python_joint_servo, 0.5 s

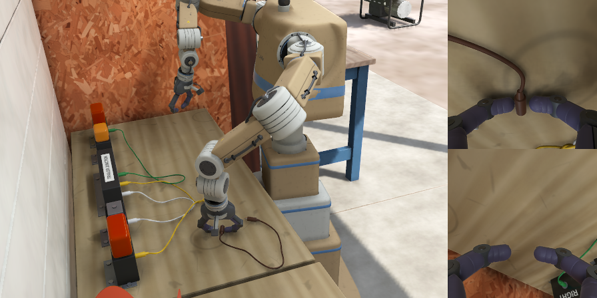R joints 109 16 -121 116 -72 -8 137, 386 -223 918, 24 -20 -95, 64 76 0, 24, tips 0 -20 130, 0 20 130. L joints 89 67 -126 94 -47 17 -75, 300 405 799, -7 -35 -93, 98 -18 0, 15, tips 0 16 130, 0 -16 130. Torso joints 523. Base. Camera 364 1446 1631, -7 -88 -48, -99 12 -6
right.servo_j([1.903, 0.275, -2.120, 2.024, -1.258, -0.138, 2.395])
right.gripper.move(0.024)
right.move_thumb(0.000, -0.020, 0.130)
right.move_index(0.000, 0.020, 0.130)
left.servo_j([1.545, 1.178, -2.192, 1.632, -0.813, 0.299, -1.301])
left.gripper.move(0.015)
left.move_thumb(0.000, 0.016, 0.130)
left.move_index(0.000, -0.016, 0.130)
torso.move(0.523)
base.move(0.000, 0.000, 0.000)

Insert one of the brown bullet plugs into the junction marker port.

left.servo_j([1.541, 1.176, -2.193, 1.629, -0.809, 0.299, -1.302])
left.gripper.move(0.000)
left.move_thumb(0.000, 0.012, 0.128)
left.move_index(0.000, -0.008, 0.128)
